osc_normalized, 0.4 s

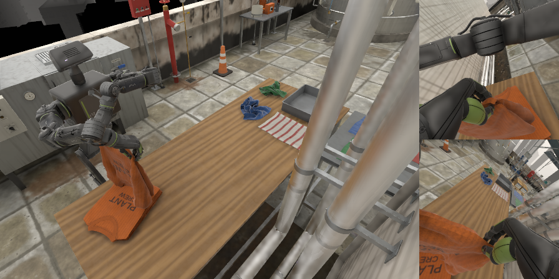R 614 -178 408, -2 -7 -100, 27 96 -7, 3, tips 18 40 124, 25 57 126, 4 58 126, -13 52 122, -28 52 109. L 408 -170 407, 1 -8 -100, -21 97 -8, 3, tips 15 -44 122, 21 -61 126, 4 -63 125, -12 -58 122, -27 -57 109. Base. Camera 1280 -522 1113, -44 58 -68, 82 57 -4

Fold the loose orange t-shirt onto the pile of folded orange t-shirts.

[-0.001, 0.001, 0.001, 0.000, 0.000, 0.000, 1.00, 0.000, 0.000, 0.000, 0.000, 0.000, 0.000, 0.000, 0.000, 0.000, 0.000, 0.000, 0.000, 0.000, 0.000, 0.000, -0.002, 0.000, 0.001, 0.000, 0.000, 0.000, 1.00, 0.000, 0.000, 0.000, 0.000, 0.000, 0.000, 0.000, 0.000, 0.000, 0.000, 0.000, 0.000, 0.000, 0.000, 0.000, -0.025, -0.659, 0.104]
